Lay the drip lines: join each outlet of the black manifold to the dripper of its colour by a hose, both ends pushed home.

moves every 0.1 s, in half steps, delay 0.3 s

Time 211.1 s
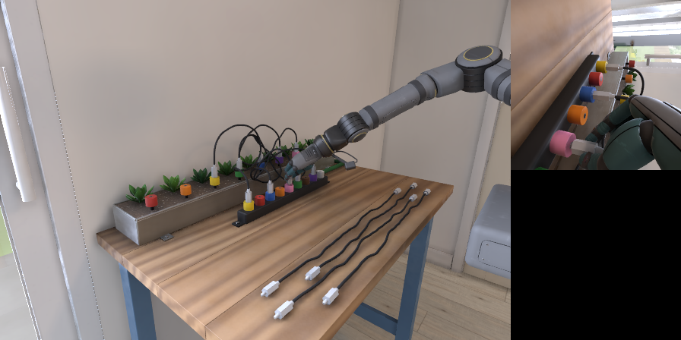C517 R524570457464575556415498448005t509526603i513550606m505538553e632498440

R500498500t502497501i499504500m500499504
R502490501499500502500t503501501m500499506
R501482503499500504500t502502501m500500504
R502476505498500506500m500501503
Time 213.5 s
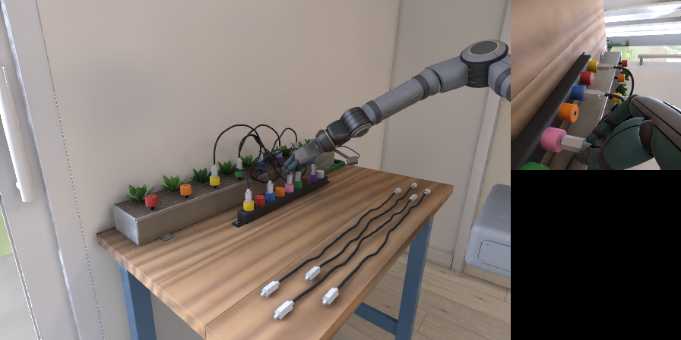C517 R525566457462575554415495448001t512529605i513549606m505536562e634495439

R497504501t501509498i501493498m500500497
R497508503m500500497
R496512505t501510497i502491497
R498514506t502512496i502489496m500500497
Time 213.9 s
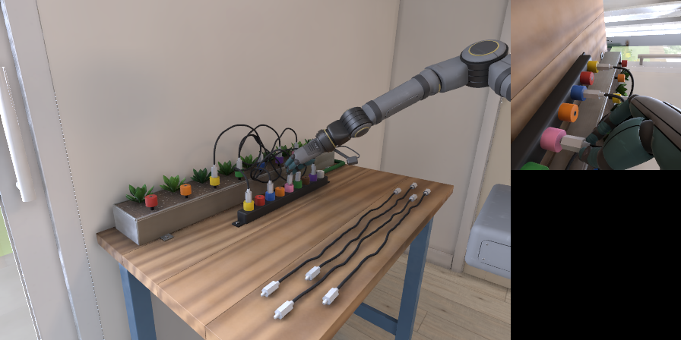C517 R525566457462575554415495448000t513531604i513548605m505537559e634495439

R499518504500500500500t502513495i502488495
R501520504t502514495i502487495m500500497
R502524505t503514495i503485495
R502526507t504515495i503484494m500501498
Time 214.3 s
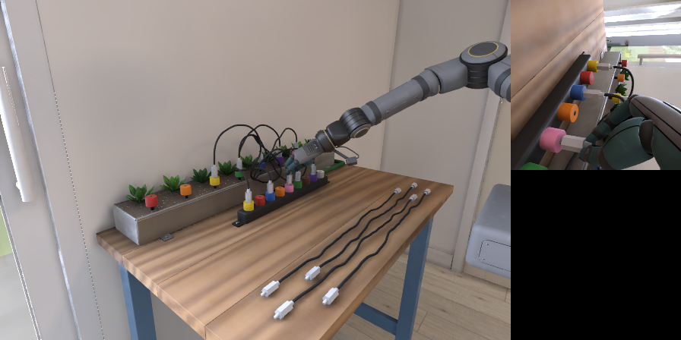C517 R525567457462575554415495448000t511533604i513548605m505537556e633496440

R503528510t504515494i503483493
R504530512t505515494i503480492
R504534512
R504536512
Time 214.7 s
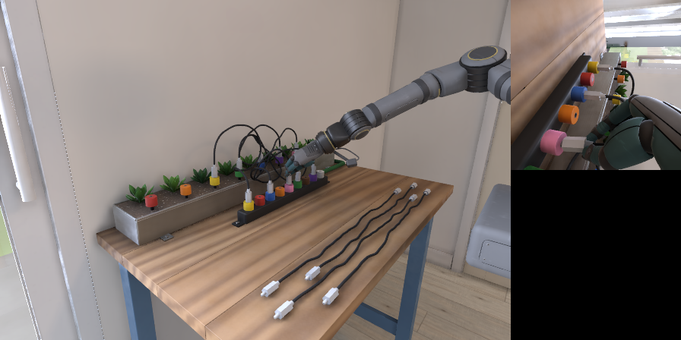C517 R524567456461574554415494447000t509535603i513550606m505538554e634499441

hold
hold
hold
hold
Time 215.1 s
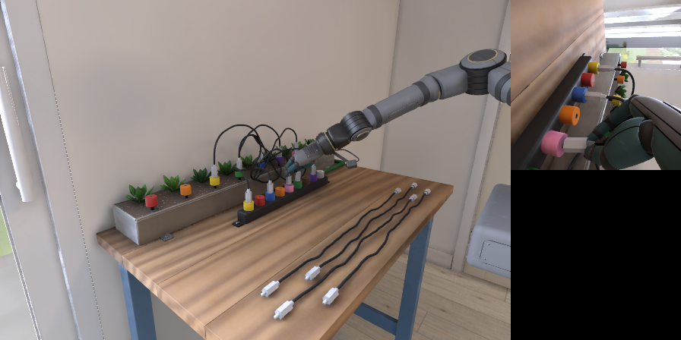C517 R524568456460574554416493447000t508536603i513551606m505538554e635500442

R506528515
R506522515
R508520520
R512522525
R513526524
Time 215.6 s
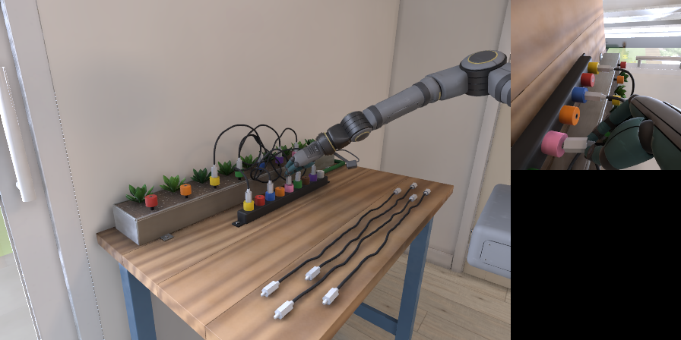C517 R524568456460574554416493447000t508537603i513551606m505538554e635500442

R509526518
R508530513
R508534513
hold
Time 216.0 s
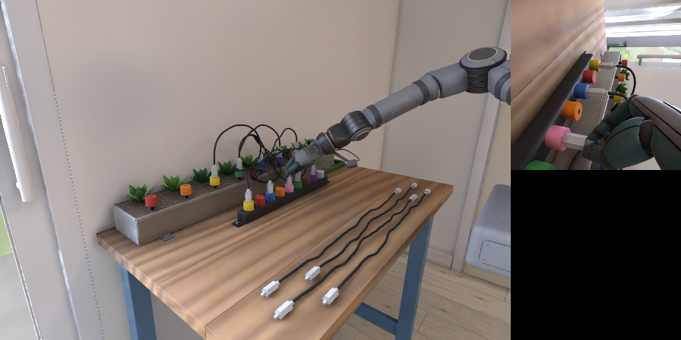C517 R525568458460574554416493447000t511536603i513551606m505538554e635499441

hold
hold
hold
R504518506
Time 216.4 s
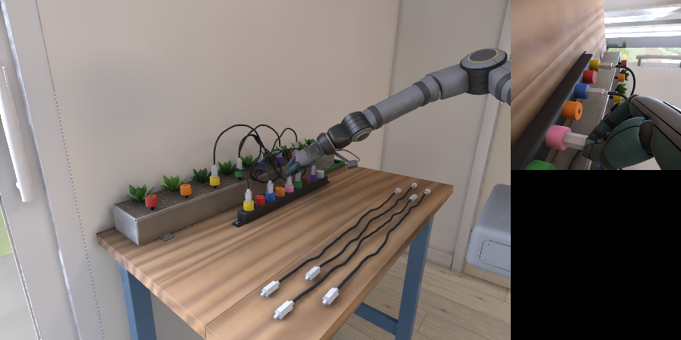C517 R525568458459574554416493447000t511537603i513551606m505538554e635500442

R503504499t504513494m500500499
R501502498t503507497i503485494m500500501
R503502499t502495500i501497498m500499504
Rt502486501i500505499m500499505
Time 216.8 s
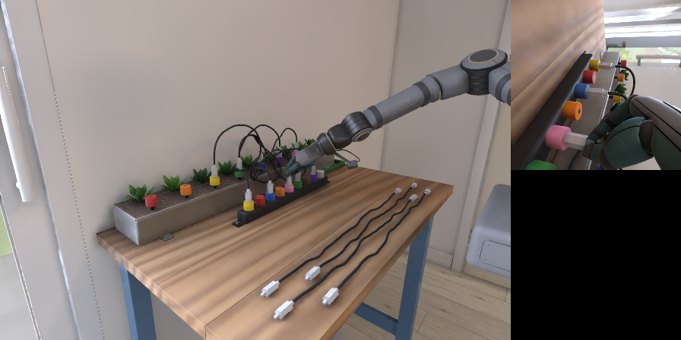C517 R525568458460574554415493447000t511536603i513551606m505538553e635500441

Rt502486501i500507499m500499507
Rt501487501i500506500
Rt500494501i500505500m500500504
R500500500t500499500
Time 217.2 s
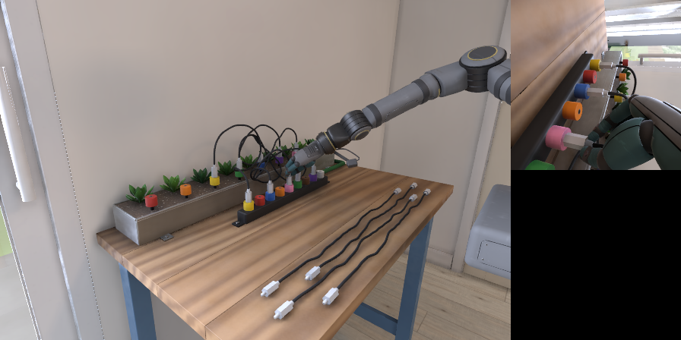C517 R525568458462575554415495448007t513526604i513555605m505537558e635498441

R501496498i500499500
R508484490
R516468478
R527446465
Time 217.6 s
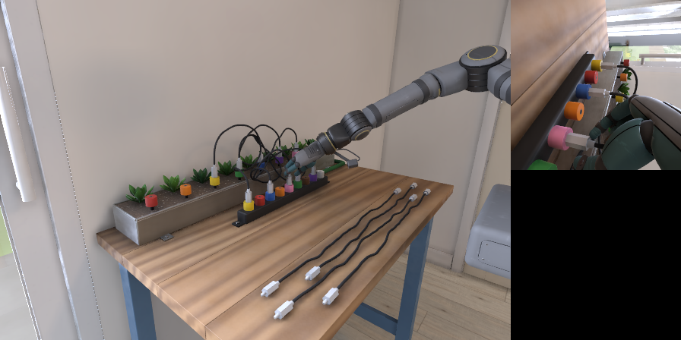C517 R526568458462575554415495448015t513521605i513559605m505537562e635498441

R533426454500502500500
R536404451500508500500
R536388457500514500500
R534384482503526499500
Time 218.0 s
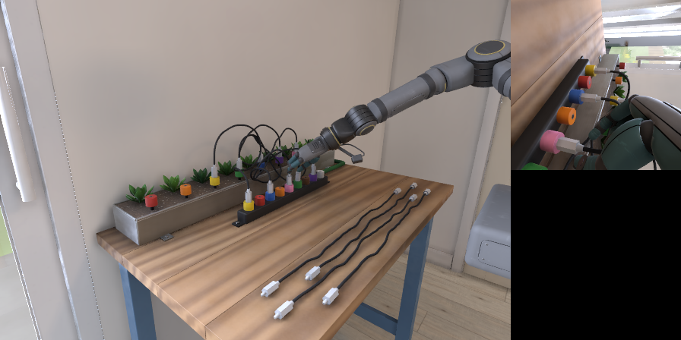C517 R529561453462575555415495448013t513522604i513557605m505537562e639493439

R536394512503536497500
R545422543503546497500
R556454564503550497500
R566482571503552497500
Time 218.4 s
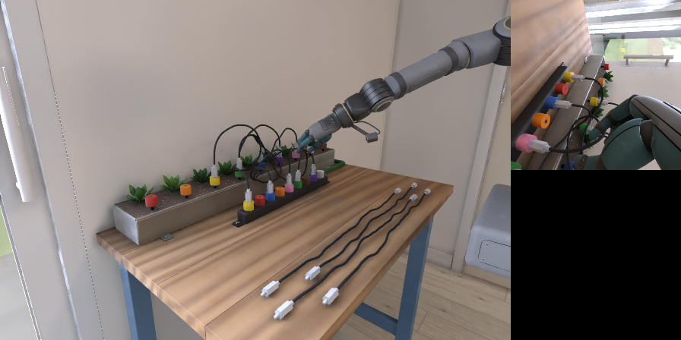C517 R534544449469574559410495457013t513522604i513557605m505537562e645480431

R573498571503552497500
R577506566503552497500
R578508563503552497500
R582508556503552497500
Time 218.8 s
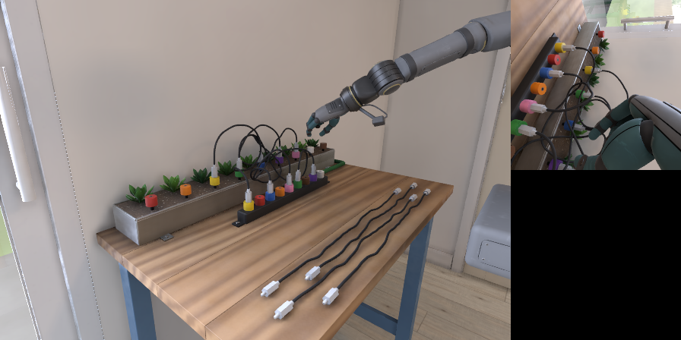C517 R543539458484574566402497479013t513522604i513557605m505537562e648476426

R584508550503552497500
R592510546501552496500
R595512543501550496500
R598522540501552496500e515492486
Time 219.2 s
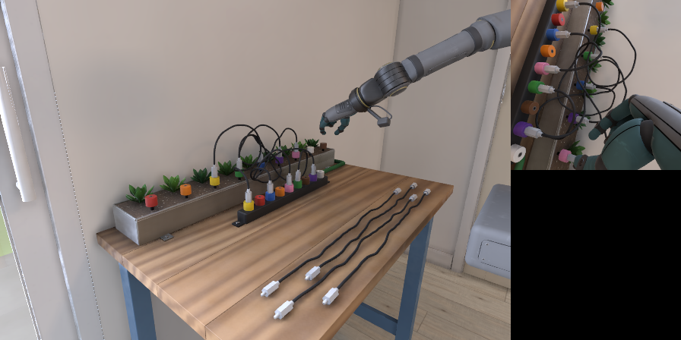C517 R557540468507573568401499510013t513522604i513557605m505537562e651473423

R602536535502552494500e511498493
R602558524502550494500e506506506
R602578510499548496500e501514515
R598592491499544496500e498520525
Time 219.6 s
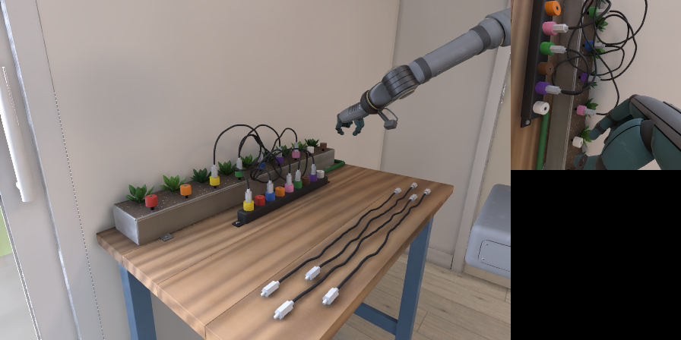C517 R573543475526572564407501537013t513522604i513557605m505537562e654471421

R593600475499540496500e496526530
R589604463501536496500e497532535
R584604459501530498500e497538539
R576600463501520498500e502542539
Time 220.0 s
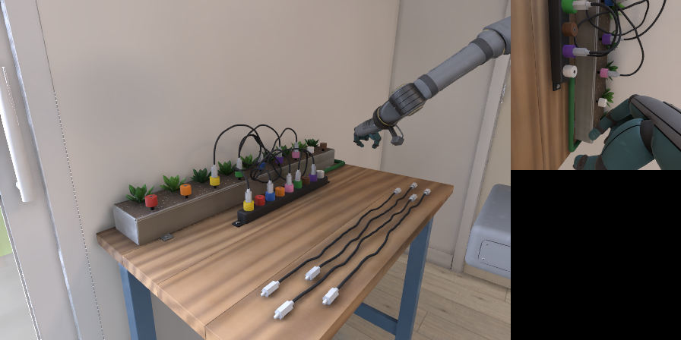C517 R589556475542571556419503558013t513522604i513557605m505537562e654474424

R568592468e507544536
R553578476
R541560480
R525538488
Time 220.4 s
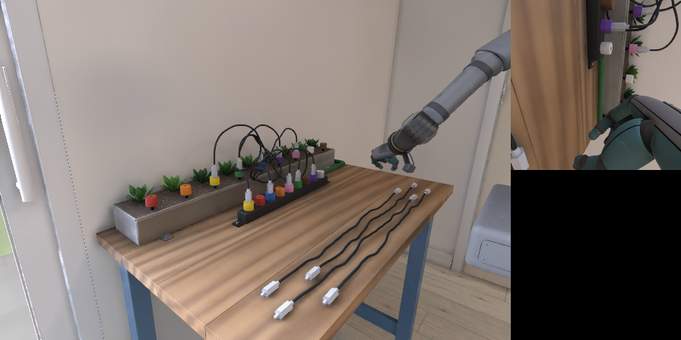C517 R601571469550571550427503568013t513522604i513557605m505537562e654480429

hold
hold
hold
hold
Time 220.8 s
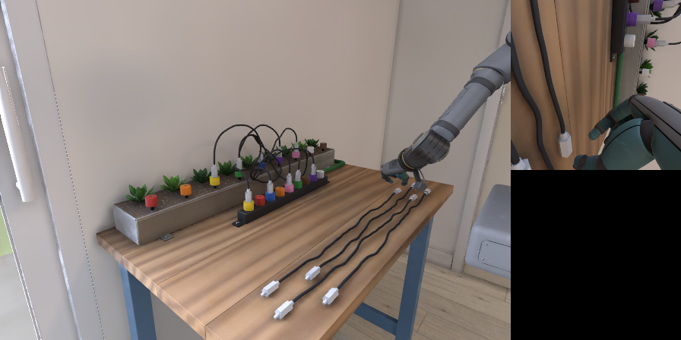C517 R606579466550570550427503569013t513522604i513557605m505537562e655484432

R499500502
hold
hold
R499502502
hold
hold
R499500502
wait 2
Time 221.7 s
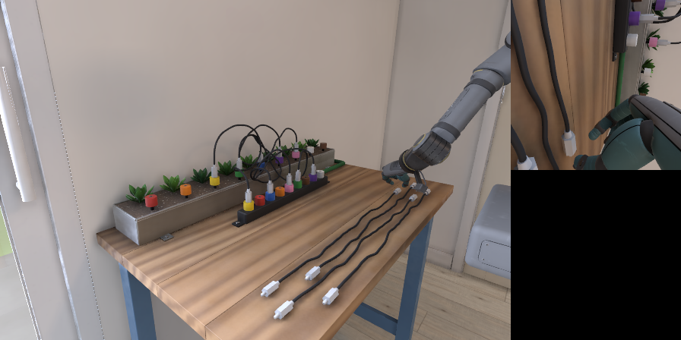C517 R607580466551570550427504569013t513522604i513557605m505537562e655485433

R499510504
R498520506
R498532506
R501536504
R501534504
R499528502
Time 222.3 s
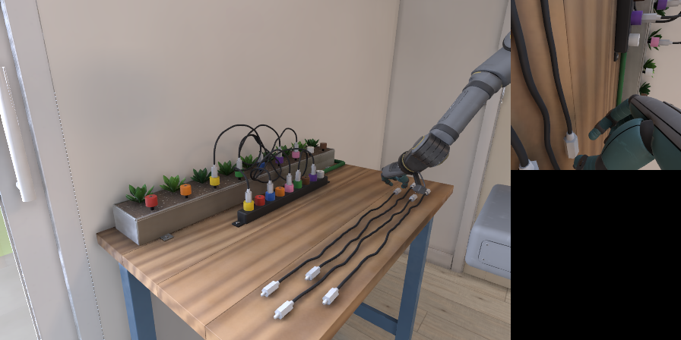C517 R607581467551570550427504569013t513522604i513557605m505537562e655486433

R500518500
R500510500
Rt500502500i501498500
Rt500504500i501496500
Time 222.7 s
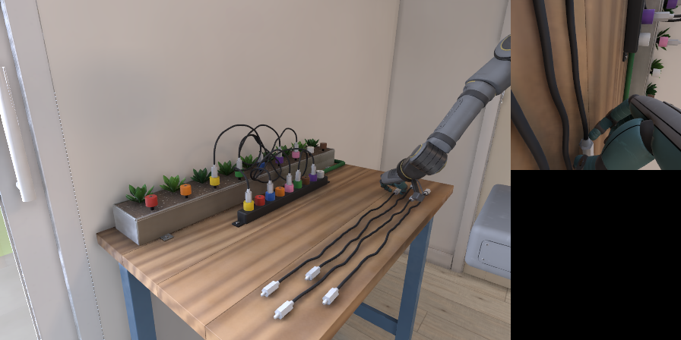C517 R606586467550570550427503569013t513522604i512557605m505537562e653490437

hold
Rt500504500
Rt500504500i501495500
Rt500504500
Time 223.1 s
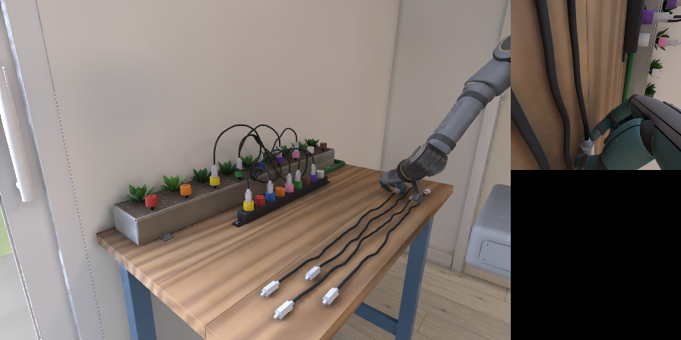C517 R606586467550570551427502569010t513524604i512556605m505537562e653491437

Rt500504500i501495500
Rt500504500i501493500
Rt500499500i501495500
Rt501511496i502486495m500500499
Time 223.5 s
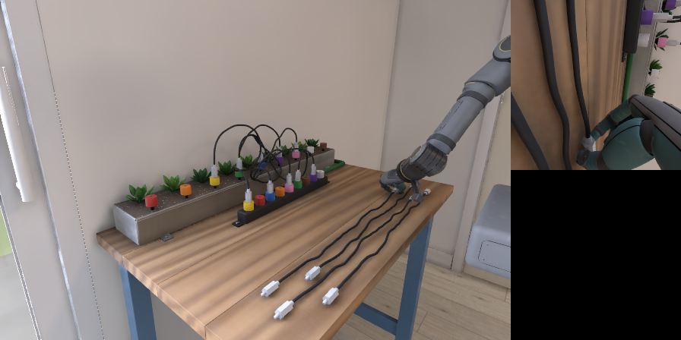C517 R606586467550570551427502569006t513528604i512555606m505537562e653491437

Rt503523490i505475489m500500497
Rt504531484i507467482
Rt503528485m500500497
Rt503526486m500500497
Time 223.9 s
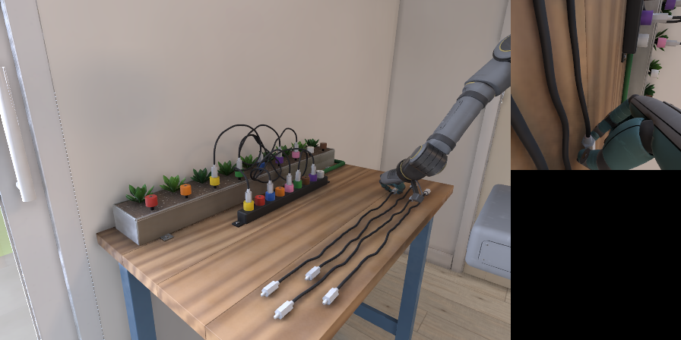C517 R606586468550570551427502569003t513530604i512554606m505537562e653491437

hold
Rm500500497
hold
hold
R503488499t502523488i506469484m500500498
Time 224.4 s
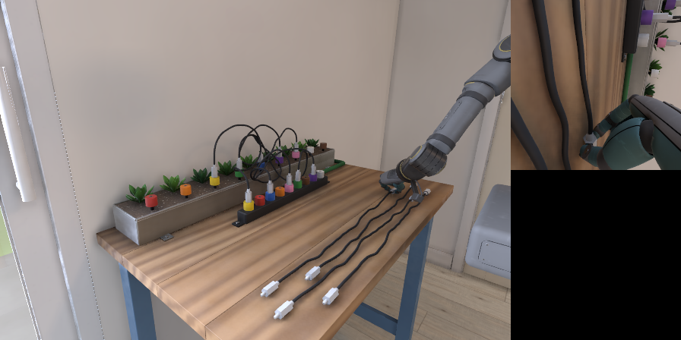C517 R606586468550570551427502568000t514533603i513554606m506537556e653491437

R502468501496502501500t502521490i506470486m500500498
R499444504492508504500t502520490i506472486m500500498e520452467
R495428509488514511500t501515494i504478491m500501498
R492422512483524518500t499508497i502487495
R490424516480528523500i502488496
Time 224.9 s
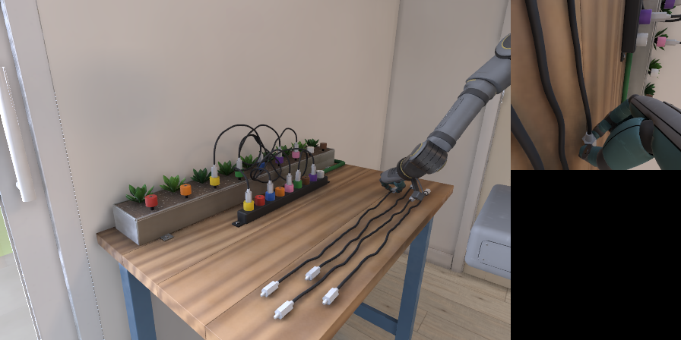C517 R606584468550571550428503569000t514532603i513553605m506537554e653489436

R488430517478532526500
R486436516480534529500i502490497
R482442517481536531500e525486477
R475448517482536534500
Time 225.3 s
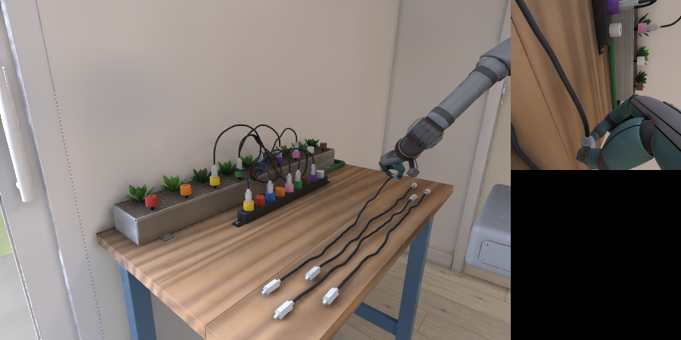C517 R605571469548580535437503578003t514529604i513551605m506538553e658479427

R471456517482536534500
R468464519484534535500
R464470517486534533500
R463476517488534534500
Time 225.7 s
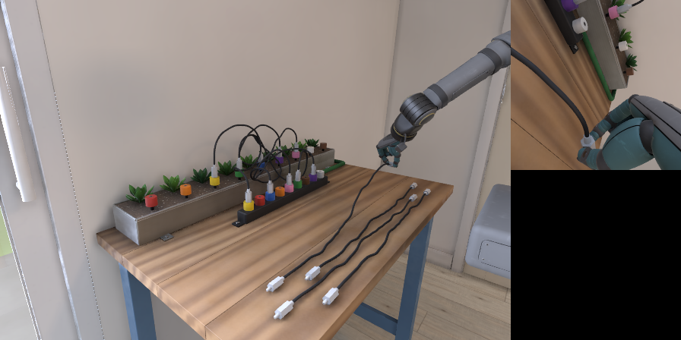C517 R601563471539590518453503588003t513530604i514552605m506538553e662477424

R461480514490536535500
R461484514491536537500
R462486512493536538500
R462490512495536539500e500520517
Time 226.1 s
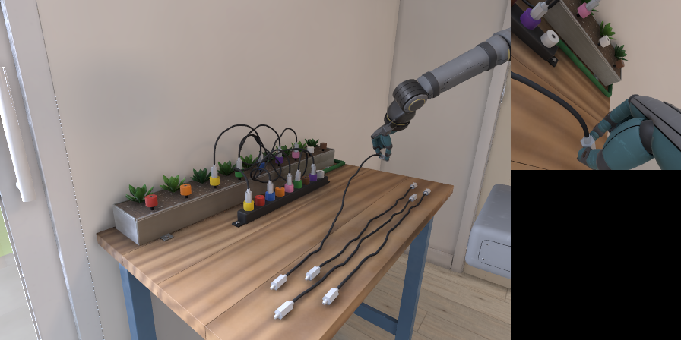C517 R595559473524597505470502595003t513530604i514552605m506538553e662479425

R462492512496534537500
R462494512498534537500
R463494510500534538500
R461496510502536539500
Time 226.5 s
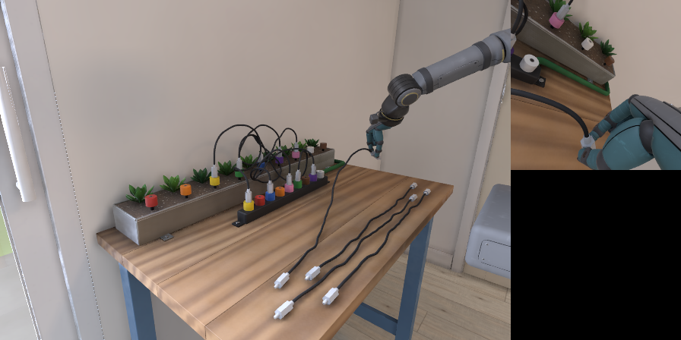C517 R589558475504600499488501599003t513530604i514552605m506538553e662481428

R459496509502536537500
R459496509504536537500
R459498509507536536500
R459498509509536537500
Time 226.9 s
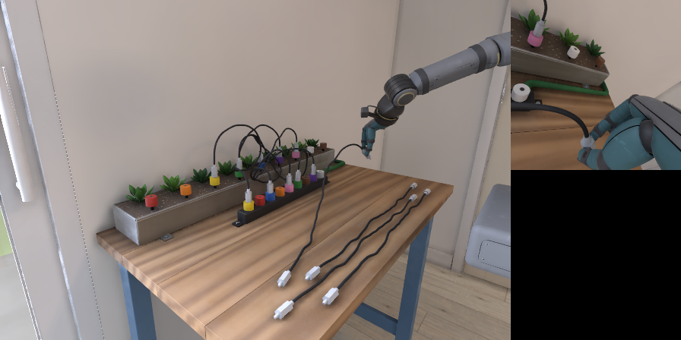C517 R583557476487599500504501600003t513530604i514552605m506538553e662483429

R457498508511534536500
R455498508511534536500e471520522
R452500509514534534500
R450502510514536534500
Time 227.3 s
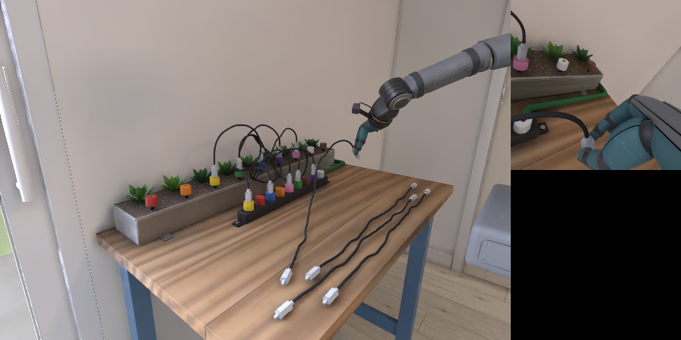C517 R575556478466594509526500597003t513530604i514552605m506538553e658484432

R447504513516536535500
R445506517518536534500t502510497
R444510523519536532500
R443518529519534530500
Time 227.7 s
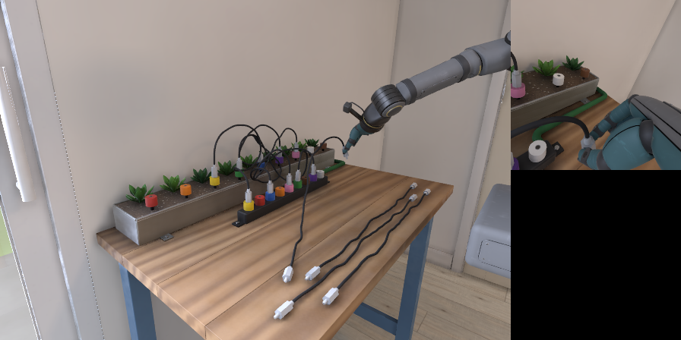C517 R567556480453585522543500590003t513530604i514552605m506538553e652488436

R446532534516526522500
R452544534511518517500
R465550528508510509500
R479548518i501490497
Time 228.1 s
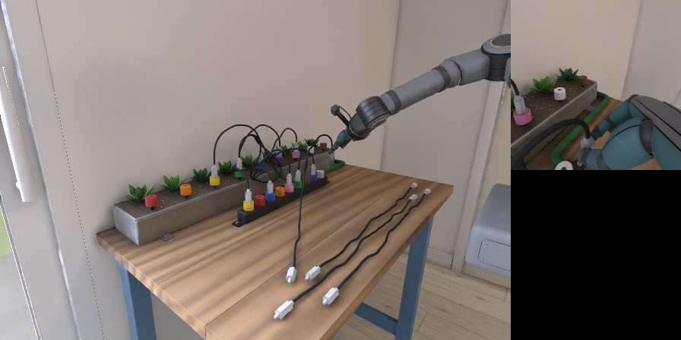C517 R558558484446574539559500581003t513529604i514552605m506538553e641494440

R490534509
hold
hold
hold
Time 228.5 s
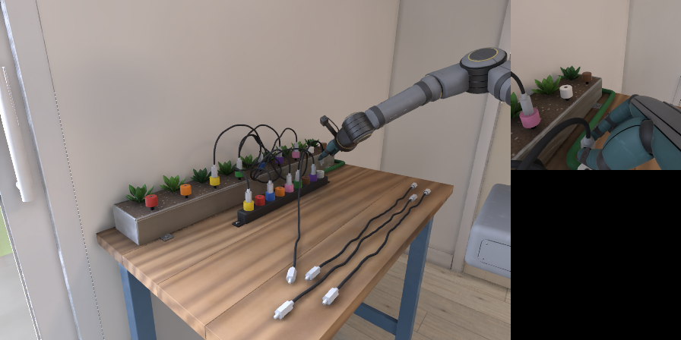C517 R554566488445571544562500578003t513529604i513552605m506538553e635500442

hold
hold
hold
hold
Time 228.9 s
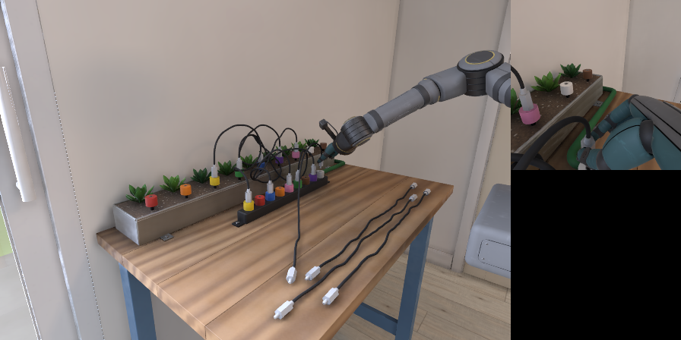C517 R554567488445571544562500578003t513529604i513552605m506538553e635501442

R501498498
hold
hold
hold
